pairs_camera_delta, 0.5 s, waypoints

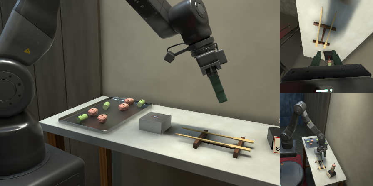R 210 8 727, 39 92 10, 18 -18 97, 37. Camera 332, 0 -96 -27

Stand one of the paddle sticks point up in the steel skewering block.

position x=-1 y=+32 z=+12 rotation rx=+0.8 ry=+13.5 rz=-4.2 grip=-14
